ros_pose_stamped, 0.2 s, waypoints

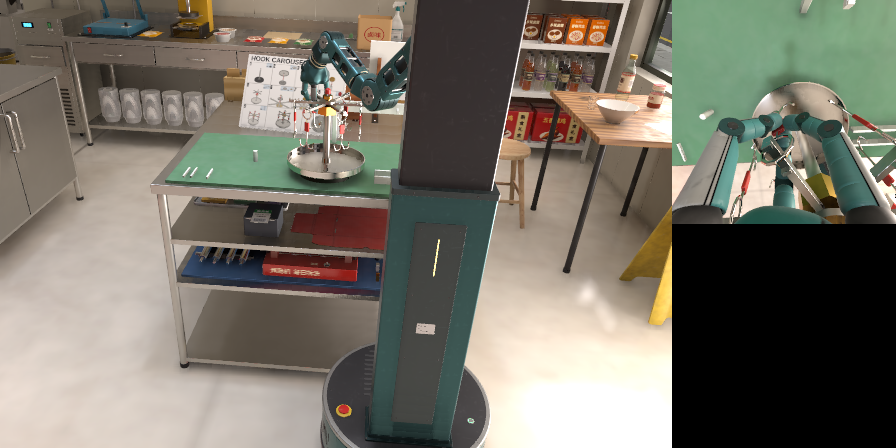R 532 354 1006, 14 -4 -99, -52 -86 -4, 2, tips 0 -11 151, 6 4 150, -8 4 150. Base. Camera -1245 185 1558, 87 4 -49, 7 -100 4
pose: {position: {x: 0.5322, y: 0.3541, z: 1.0056}, orientation: {x: -0.960, y: 0.269, z: -0.074, w: 0.001}}
gripper: {position: 0.0017}
thumb: {thumb_x: 0.0000, thumb_y: -0.0114, thumb_z: 0.1507}
index: {index_x: 0.0061, index_y: 0.0035, index_z: 0.1497}
middle: {middle_x: -0.0077, middle_y: 0.0044, middle_z: 0.1500}
base: {forward: 0.0000, left: 0.0000, turn_left: 0.000}

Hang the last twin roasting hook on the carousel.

pose: {position: {x: 0.5323, y: 0.3540, z: 1.0041}, orientation: {x: -0.960, y: 0.269, z: -0.074, w: 0.000}}
gripper: {position: 0.0014}
thumb: {thumb_x: 0.0000, thumb_y: -0.0124, thumb_z: 0.1507}
index: {index_x: 0.0071, index_y: 0.0036, index_z: 0.1497}
middle: {middle_x: -0.0087, middle_y: 0.0044, middle_z: 0.1500}
base: {forward: 0.0002, left: 0.0000, turn_left: 0.000}
